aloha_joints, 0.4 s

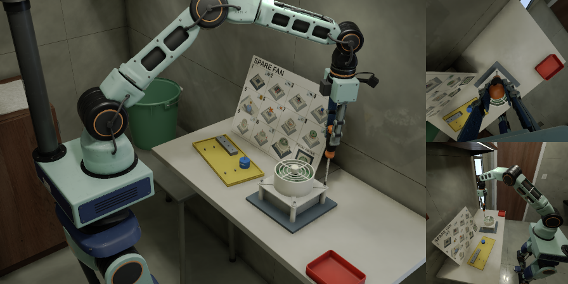R joints 11 47 -32 65 24 74 168, 572 -287 257, -1 0 -100, -48 -88 0, 31. Torso joints 445. Base. Camera -381 -992 955, 51 67 -54, 80 -61 0
[0.195, 0.823, -0.554, 1.134, 0.412, 1.298, 2.932, 0.22, 0.445, 0.000, 0.000, 0.000]

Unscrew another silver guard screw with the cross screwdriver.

[0.279, 0.793, -0.377, 1.143, 0.270, 1.255, 2.251, 0.00, 0.445, 0.000, 0.000, 0.000]
